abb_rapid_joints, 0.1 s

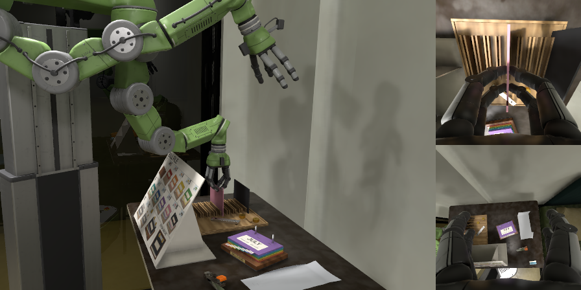R joints -56 57 48 16 151 107 -127, 465 405 563, 23 50 -83, 87 -48 -5, 126, tips 18 -74 147, 18 74 147, -18 74 147, -18 -74 147. L joints 90 -6 28 78 137 124 -69, 84 585 112, 0 0 -100, 44 90 0, 0, tips 18 6 146, 18 -8 146, -18 -7 146, -18 6 146. Torso joints 812. Base. Camera 1063 -484 578, -66 72 -20, 73 68 2
T_ROB_R: MoveAbsJ [-55.5,57.4,47.6,16.5,151.3,107.0,-127.2], vmax, fine, tool0;
T_ROB_R: g_MoveTo 126.1;
T_ROB_R: Set_thumb [18.4,-73.9,146.7];
T_ROB_R: Set_index [18.4,73.7,146.7];
T_ROB_R: Set_middle [-18.4,73.7,146.7];
T_ROB_R: Set_ring [-18.4,-73.7,146.7];
T_ROB_L: MoveAbsJ [89.5,-6.1,28.0,77.9,136.8,123.9,-69.0], vmax, fine, tool0;
T_ROB_L: g_MoveTo 0.0;
T_ROB_L: Set_thumb [18.4,5.7,145.7];
T_ROB_L: Set_index [18.4,-7.5,145.9];
T_ROB_L: Set_middle [-18.4,-7.3,146.0];
T_ROB_L: Set_ring [-18.4,5.9,146.0];
Set_torso [812.4];
Set_base [0.0,0.0,0.0];

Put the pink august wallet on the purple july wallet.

T_ROB_R: MoveAbsJ [-55.5,57.3,47.7,16.5,151.3,107.0,-127.3], vmax, fine, tool0;
T_ROB_R: Set_thumb [18.4,-73.8,146.7];
T_ROB_R: Set_index [18.4,73.6,146.7];
T_ROB_R: Set_middle [-18.4,73.6,146.7];
T_ROB_R: Set_ring [-18.4,-73.6,146.7];
T_ROB_L: MoveAbsJ [89.2,-7.0,29.3,78.7,135.5,125.9,-69.9], vmax, fine, tool0;
T_ROB_L: Set_thumb [18.4,-17.8,131.1];
T_ROB_L: Set_index [18.4,27.4,121.8];
T_ROB_L: Set_middle [-18.4,27.7,122.0];
T_ROB_L: Set_ring [-18.4,-28.8,121.2];
Set_base [-0.1,0.0,0.0];
